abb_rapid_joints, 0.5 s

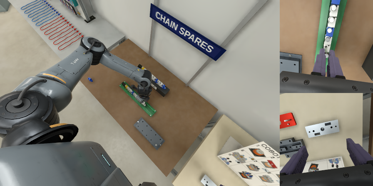R joints -59 123 0 107 -26 2 127, 340 -486 187, 0 0 -100, 0 100 0, 94. L joints 63 41 -104 95 -60 -22 52, 394 215 100, 0 -1 -100, 100 1 0, 11. Torso joints 673. Base. Head 47 69. Camera 198 41 920, 25 26 -93, 73 -68 0
T_ROB_R: MoveAbsJ [-58.6,123.3,0.5,106.8,-26.3,1.6,127.0], vmax, fine, tool0;
T_ROB_R: g_MoveTo 94.0;
T_ROB_L: MoveAbsJ [63.1,40.5,-103.6,95.2,-59.7,-22.4,51.8], vmax, fine, tool0;
T_ROB_L: g_MoveTo 10.6;
Set_torso [673.0];
Set_base [0.0,0.0,0.0];
Set_head [46.9,68.7];

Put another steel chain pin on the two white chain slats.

T_ROB_L: MoveAbsJ [61.1,39.5,-104.0,92.1,-56.9,-22.5,49.3], vmax, fine, tool0;
T_ROB_L: g_MoveTo 0.5;
Set_base [0.0,-0.1,0.0];
